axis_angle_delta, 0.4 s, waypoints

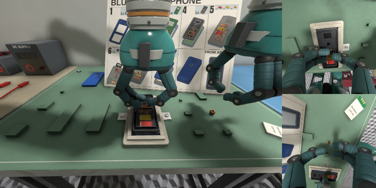R 421 -100 59, 0 0 -100, -87 -50 0, 12, tips 0 -15 129, 12 14 130, -12 14 131. L 364 68 38, -1 0 -100, 16 -99 -1, 5, tips 0 13 130, 12 -6 129, -12 -13 131. Base. Head 17 34. Camera 192 25 188, 79 24 -56, 29 -96 0

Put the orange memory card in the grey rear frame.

right position: 0.0 0.0 0.0; gripper: 1.3; thumb: 0.0 0.0 0.0; index: 0.0 0.0 0.0; middle: 0.0 0.0 0.0
left position: 0.0 -0.1 -0.7; rotation: 0.05 0.04 1.00 0.5; gripper: 0.0; thumb: 0.0 -0.2 -0.2; index: 0.0 0.0 0.0; middle: 0.0 0.5 -0.3
base: 0.0 0.0 0.0
